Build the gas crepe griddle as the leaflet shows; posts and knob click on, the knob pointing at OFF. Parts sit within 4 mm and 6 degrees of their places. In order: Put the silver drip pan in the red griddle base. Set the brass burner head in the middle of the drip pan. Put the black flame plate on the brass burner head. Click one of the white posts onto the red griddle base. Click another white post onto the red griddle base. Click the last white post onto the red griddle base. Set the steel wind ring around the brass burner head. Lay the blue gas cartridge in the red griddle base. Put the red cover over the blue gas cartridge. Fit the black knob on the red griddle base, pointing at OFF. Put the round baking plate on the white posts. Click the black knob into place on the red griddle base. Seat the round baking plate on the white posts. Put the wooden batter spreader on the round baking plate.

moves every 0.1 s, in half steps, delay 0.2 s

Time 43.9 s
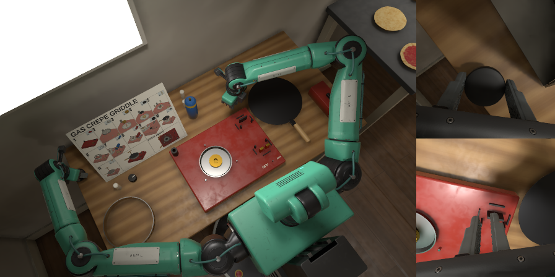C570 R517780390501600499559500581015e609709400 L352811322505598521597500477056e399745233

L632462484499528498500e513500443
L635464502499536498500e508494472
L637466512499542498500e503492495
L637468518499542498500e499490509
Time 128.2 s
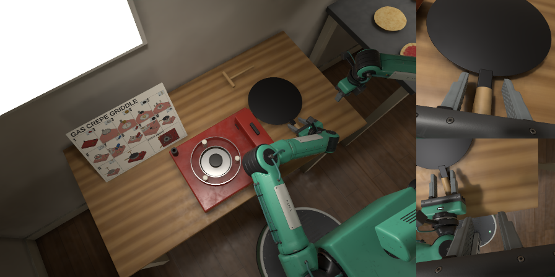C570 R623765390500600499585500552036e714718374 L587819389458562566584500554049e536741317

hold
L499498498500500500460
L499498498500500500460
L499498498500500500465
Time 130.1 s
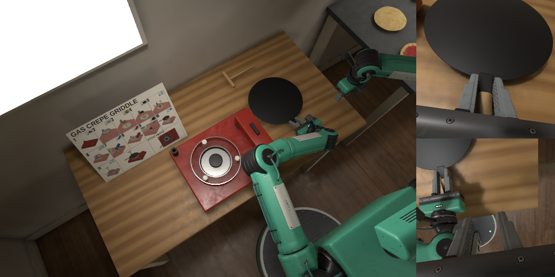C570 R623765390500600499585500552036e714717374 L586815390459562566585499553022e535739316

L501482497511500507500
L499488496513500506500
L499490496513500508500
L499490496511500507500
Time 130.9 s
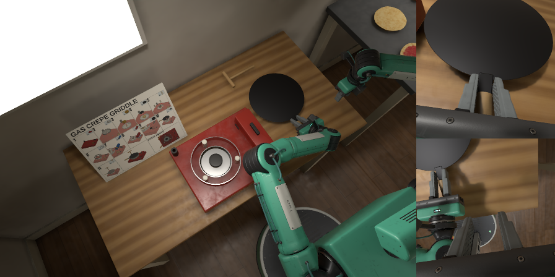C570 R623765390500600499585500552036e714717374 L586812390457558569585499553022e536736316

L499464496
L499440496
L497420497511500507500
L494404496e490446482
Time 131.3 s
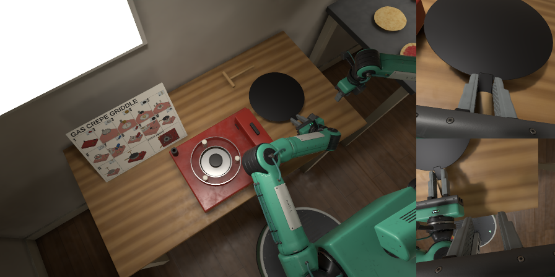C570 R623765390500600499585500552036e714717374 L586808390457558569585499553022e535733315

L488394496e486442477
L481390494508502506500e477440470
L472390490508506506500e466440461
L458400487510512505500e450446451
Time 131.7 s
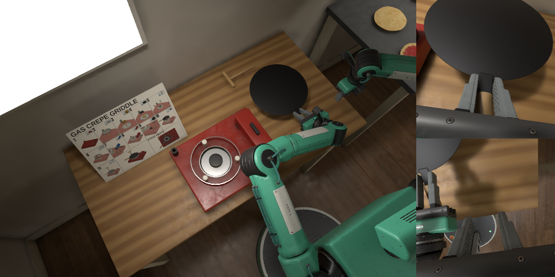C570 R623765390500600499585500552036e714717374 L584788389457558570585499553022e530721309

L439418482511516507500e432458440
L424442475508518506500e417476433
L412472468508518506500e408494427
L408494463508520506500e406508419
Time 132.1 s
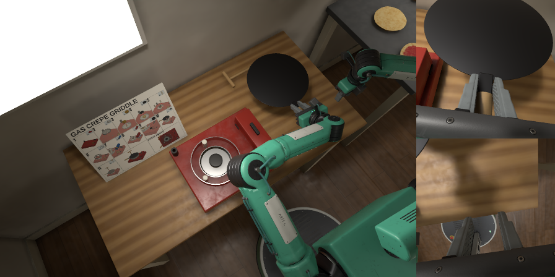C570 R623765390500600499585500552036e714717374 L574770386466557575591500541022e514712295

L410500456508520504500e408516413
L413498449508518504500
L415498442508518504500
L419500438508520504500
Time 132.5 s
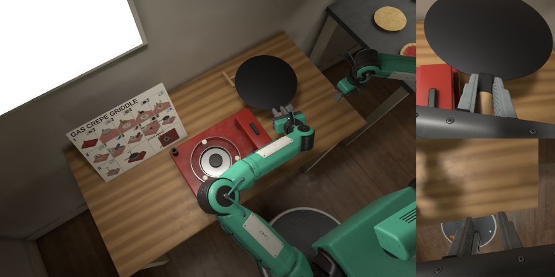C570 R623765390500600499585500552036e714717374 L554770378481557579597500524022e493714274

L418500437508520504500e436526382
L422500435509518503500e447524378
L425498432509518503500e458532379
L424498430508520504500e467534376
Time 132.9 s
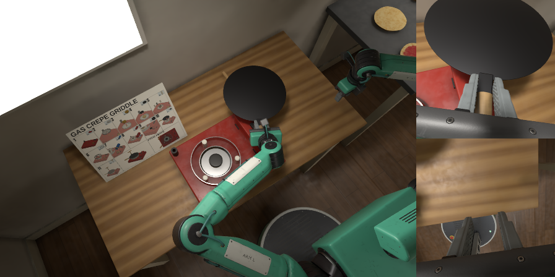C570 R623765390500600499585500552036e714717374 L536772364495558581600501505022e479719247

L424498430508520504500e477536379
L426500430509518501500e483546384
L426500428509518501500e486570387
L426498428509518501500e491584391
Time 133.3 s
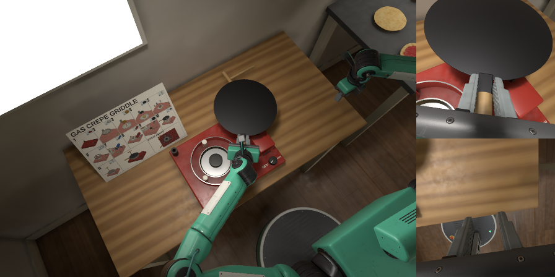C570 R623765390500600499585500552036e714717374 L520774349510559580599503486022e474723220

L423498426511518501500e501580401
Re494504502 L423500426510516499500e510572408
L425502426508514499500e517562423
L429502426508512499500e518554435
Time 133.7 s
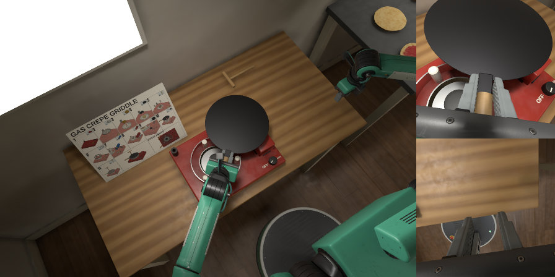C570 R622765390500600499585500552036e714717374 L505775333525559576594503466022e474739197

L430502428508510499500e521544442
L435514431508506497500e519542449
L444520440507502496500e518536460
L462522456e512524473
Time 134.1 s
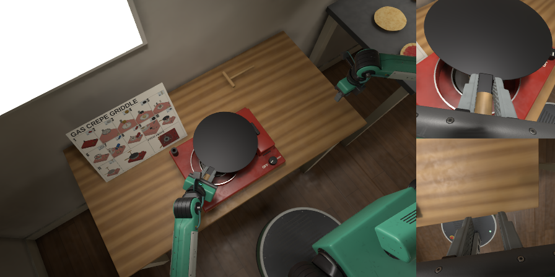C570 R623765389500600499585500552036e714717374 L489778316534560572589505455022e478749182

L481524475e506516487
L494516489
L503502497
hold
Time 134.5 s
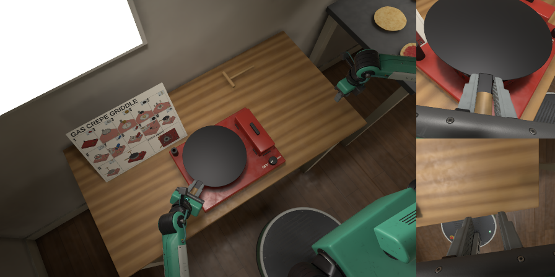C570 R622765389501600499585500552036e714717374 L480785308534560572589504455022e481753177

hold
L506490498508502493500
L506490498510502492500
L506490498510500492500
